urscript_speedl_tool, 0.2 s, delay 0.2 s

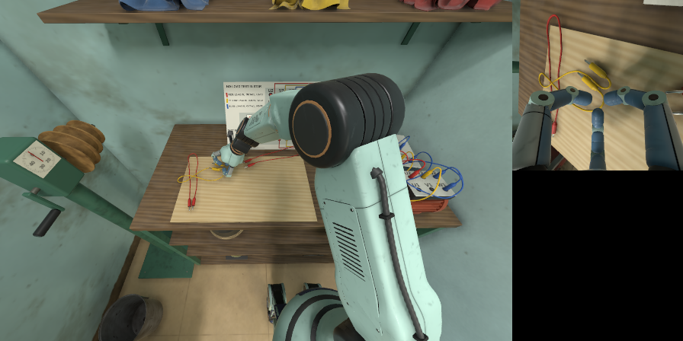R -142 573 456, -49 86 14, 83 51 -22, 19, tips 0 -17 133, 15 9 133, -15 9 133. Base. Camera 1521, 0 80 60, 100 0 0

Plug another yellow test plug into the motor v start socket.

speedl(in_tool([-0.003, -0.006, 0.025, 0.00, 0.00, 0.00]), a=5)
rq_move(220)
set_thumb([0.000, 0.000, 0.000])
set_index([0.000, 0.000, 0.000])
set_middle([0.000, 0.000, 0.000])
set_base([0.000, 0.000, 0.00])
